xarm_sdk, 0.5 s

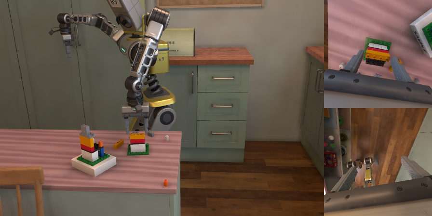R 389 -310 304, 0 0 -100, 0 -100 0, 110. L 182 511 110, 0 0 -100, 95 -30 0, 68. Base. Camera 484 1821 725, -28 -89 -36, -95 31 -3
right.set_servo_cartesian([388.6, -309.6, 303.7, -180.0, 0.0, 0.0])
right.set_gripper_position(850)
left.set_servo_cartesian([182.4, 510.9, 109.5, -179.9, 0.0, 72.5])
left.set_gripper_position(529)
base.move(0.0, 0.0, 0.0)

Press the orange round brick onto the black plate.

right.set_servo_cartesian([388.7, -309.2, 303.5, -180.0, 0.0, 0.0])
left.set_servo_cartesian([196.5, 610.6, 124.4, -180.1, 0.1, 57.9])
left.set_gripper_position(328)
base.move(-0.1, 0.0, 0.0)
